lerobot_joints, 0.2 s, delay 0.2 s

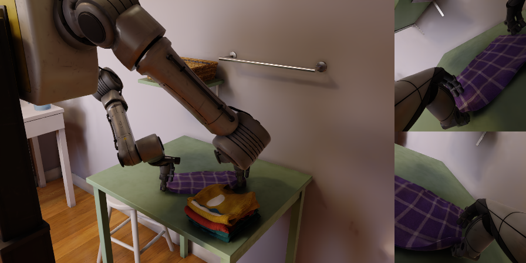R joints 24 42 -60 83 26 -26 29, 613 -244 31, 6 4 -100, 86 51 7, 46, tips 13 19 134, 25 82 135, 7 81 135, -11 82 131. L joints 50 5 -114 90 21 -99 151, 417 -50 30, 6 4 -100, -86 -50 -7, 46, tips 13 -19 134, 25 -82 135, 7 -81 136, -11 -81 131. Torso joints 906. Base. Camera -352 -831 662, 72 59 -36, 64 -77 0
{"right_j1.pos": 24.3, "right_j2.pos": 42.5, "right_j3.pos": -60.0, "right_j4.pos": 83.1, "right_j5.pos": 26.4, "right_j6.pos": -25.5, "right_j7.pos": 29.2, "right_grip.pos": 45, "right_thumb_x.pos": 13.4, "right_thumb_y.pos": 19.1, "right_thumb_z.pos": 134.0, "right_index_x.pos": 24.8, "right_index_y.pos": 82.0, "right_index_z.pos": 135.2, "right_middle_x.pos": 6.6, "right_middle_y.pos": 81.5, "right_middle_z.pos": 135.0, "right_ring_x.pos": -11.4, "right_ring_y.pos": 81.7, "right_ring_z.pos": 131.2, "left_j1.pos": 50.1, "left_j2.pos": 4.9, "left_j3.pos": -114.0, "left_j4.pos": 89.8, "left_j5.pos": 21.2, "left_j6.pos": -99.1, "left_j7.pos": 150.5, "left_grip.pos": 45, "left_thumb_x.pos": 13.4, "left_thumb_y.pos": -19.2, "left_thumb_z.pos": 134.2, "left_index_x.pos": 24.7, "left_index_y.pos": -82.1, "left_index_z.pos": 135.5, "left_middle_x.pos": 6.8, "left_middle_y.pos": -81.3, "left_middle_z.pos": 135.7, "left_ring_x.pos": -11.3, "left_ring_y.pos": -80.9, "left_ring_z.pos": 131.1, "t1.pos": 905.9, "forward.pos": 0.0, "left.pos": 0.0, "turn_left.pos": 0.0}

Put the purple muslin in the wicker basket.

{"right_j1.pos": 23.5, "right_j2.pos": 43.0, "right_j3.pos": -59.7, "right_j4.pos": 83.9, "right_j5.pos": 26.0, "right_j6.pos": -25.5, "right_j7.pos": 29.3, "right_grip.pos": 45, "right_thumb_x.pos": 13.6, "right_thumb_y.pos": 19.2, "right_thumb_z.pos": 133.9, "right_index_x.pos": 25.0, "right_index_y.pos": 82.2, "right_index_z.pos": 135.6, "right_middle_x.pos": 6.7, "right_middle_y.pos": 81.8, "right_middle_z.pos": 134.9, "right_ring_x.pos": -11.3, "right_ring_y.pos": 81.4, "right_ring_z.pos": 131.5, "left_j1.pos": 49.8, "left_j2.pos": 4.4, "left_j3.pos": -113.9, "left_j4.pos": 89.7, "left_j5.pos": 21.2, "left_j6.pos": -99.6, "left_j7.pos": 150.6, "left_grip.pos": 45, "left_thumb_x.pos": 13.2, "left_thumb_y.pos": -18.9, "left_thumb_z.pos": 133.6, "left_index_x.pos": 24.6, "left_index_y.pos": -81.8, "left_index_z.pos": 135.6, "left_middle_x.pos": 6.9, "left_middle_y.pos": -82.0, "left_middle_z.pos": 135.8, "left_ring_x.pos": -11.3, "left_ring_y.pos": -81.3, "left_ring_z.pos": 131.1, "t1.pos": 906.0, "forward.pos": 0.1, "left.pos": 0.1, "turn_left.pos": 0.0}
